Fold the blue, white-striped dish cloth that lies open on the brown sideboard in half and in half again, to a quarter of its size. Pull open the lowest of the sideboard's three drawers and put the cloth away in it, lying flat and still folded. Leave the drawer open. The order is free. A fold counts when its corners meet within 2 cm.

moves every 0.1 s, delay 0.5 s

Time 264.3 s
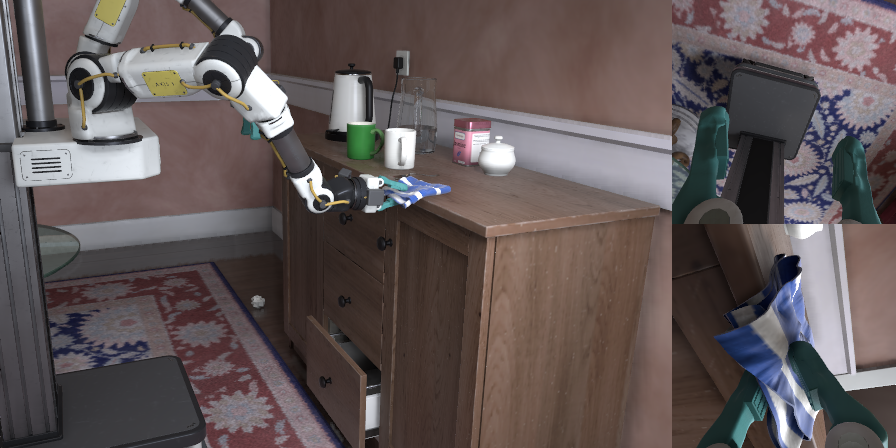C516 R538579581591507540507400503003e454515530 L449558636500600500540500408072e385462636

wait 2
R499493499497500505500 L502502501500500500484
R497485499495500511500 L505503501
R495476498492500518500 L508505501
R492472497490498522500 L511506502
R489472495489494522500 L513506502
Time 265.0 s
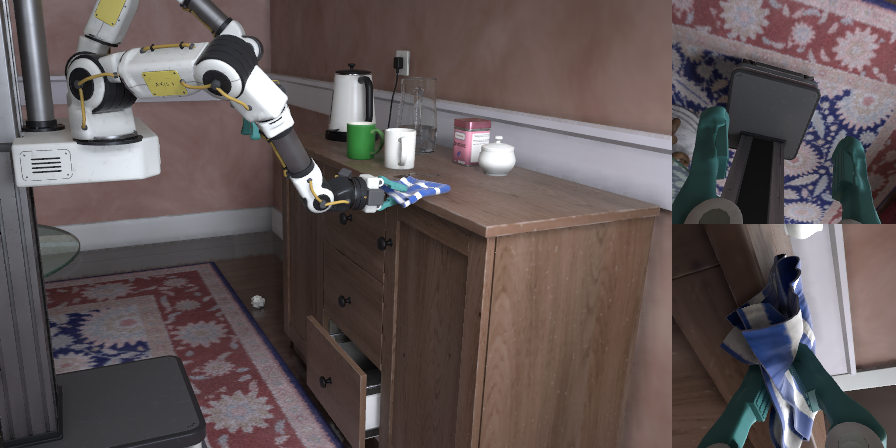C516 R538579581591507540507400503003e454515530 L449558636500600500540500408072e385462636

R487477494489488520500 L513506502
R485482492488484519500 L513506501
R484486489488481517500 L513506501
R484487487488481515500 L512505501
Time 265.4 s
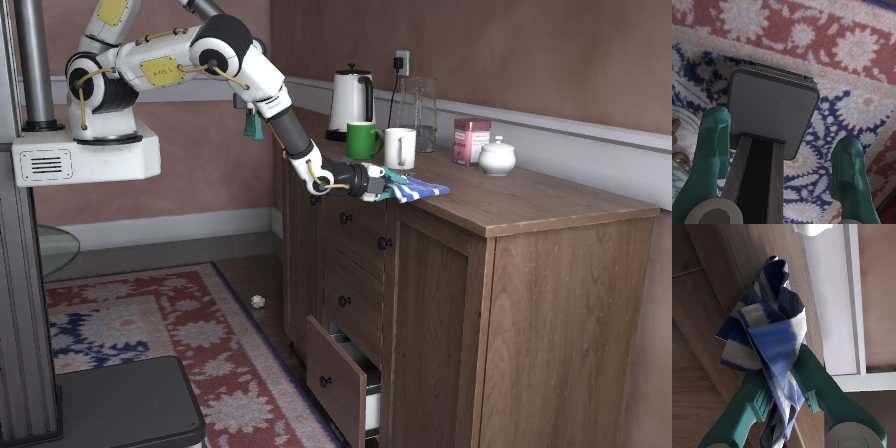C516 R537573580588527539524404511003e449497531 L452560636499600500540500408056e389464637

R484487484489480513500 L512506501
R480495484489479512500 L512506502
R477503484489478511500 L513506503
R476510484488478510500 L513506502
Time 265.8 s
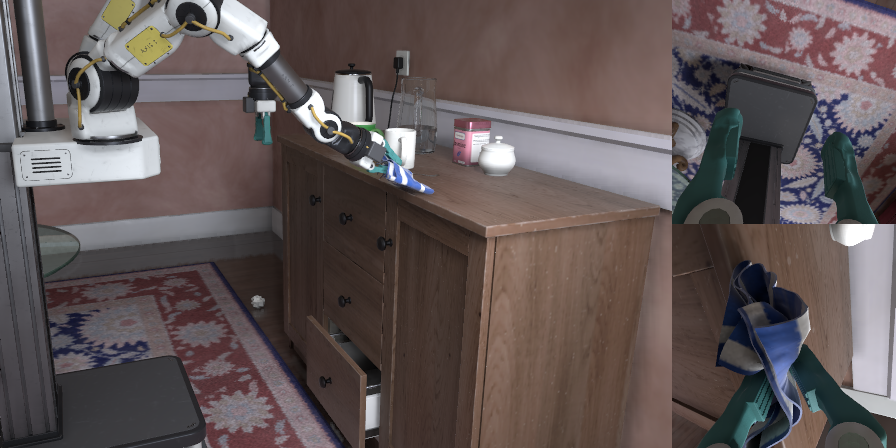C516 R532564578569556546546417532003e440490521 L457562637499600500540500408056e394467637

R475513483487478509500 L512506502
R479512486490482507500e502495504 L509505501
R485508490493487505500e502489507 L506503501
R492504495496493503500e502492506
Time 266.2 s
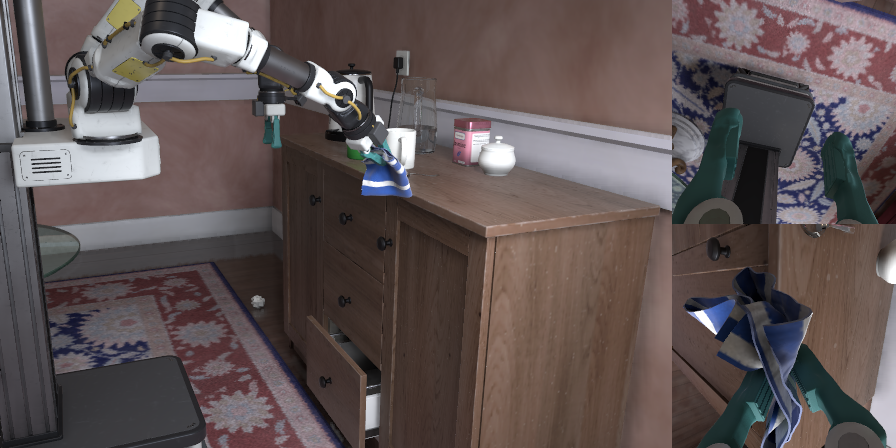C516 R525561571544574551546433558003e436502508 L463564637499600500540500408056e398471637

L500501501
hold
hold
hold
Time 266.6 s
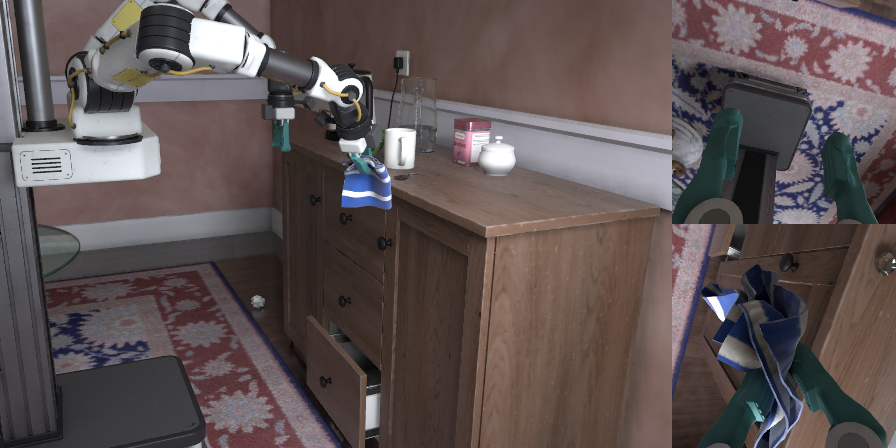C516 R516565565522585548534447578003e436501508 L468566638499600500540500408056e402474637

hold
hold
L498501501
hold
